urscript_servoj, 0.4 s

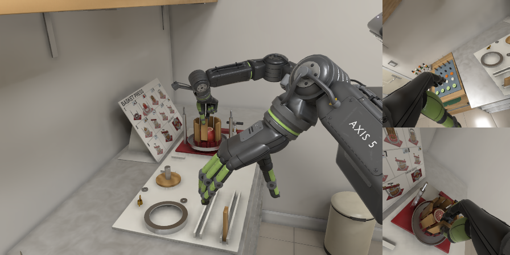R joints 110 52 -115 76 73 -105 121, 513 -477 164, -1 0 -100, -22 -97 0, 5, tips 15 37 124, 24 57 125, 7 58 125, -10 43 56, -22 42 51. L joints 112 65 -73 124 87 -96 58, 405 247 318, 0 -1 -100, -100 -1 0, 96, tips 15 12 123, 21 -106 124, 4 -106 125, -13 -107 122, -28 -104 102. Torso joints 425. Base. Camera 436 693 626, 10 -92 -39, -99 -10 -4
servoj([1.9153, 0.9051, -2.0096, 1.3285, 1.2767, -1.8240, 2.1166]) # right
rq_move(242) # right
set_thumb([0.015, 0.037, 0.124]) # right
set_index([0.024, 0.057, 0.125]) # right
set_middle([0.007, 0.058, 0.125]) # right
set_ring([-0.010, 0.043, 0.056]) # right
set_little([-0.022, 0.042, 0.051]) # right
servoj([1.9577, 1.1336, -1.2788, 2.1589, 1.5136, -1.6779, 1.0179]) # left
rq_move(0) # left
set_thumb([0.015, 0.012, 0.123]) # left
set_index([0.021, -0.106, 0.124]) # left
set_middle([0.004, -0.106, 0.125]) # left
set_ring([-0.013, -0.107, 0.122]) # left
set_little([-0.028, -0.104, 0.102]) # left
set_torso([0.425])
set_base([0.000, 0.000, 0.0000])

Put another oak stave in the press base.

servoj([1.9187, 0.9010, -2.0170, 1.3341, 1.2822, -1.8198, 2.1247]) # right
rq_move(255) # right
set_thumb([0.018, 0.055, 0.117]) # right
set_index([0.022, 0.048, 0.122]) # right
set_middle([0.006, 0.050, 0.122]) # right
set_ring([-0.011, 0.042, 0.056]) # right
set_little([-0.022, 0.041, 0.051]) # right
set_base([0.000, 0.000, 0.0001])
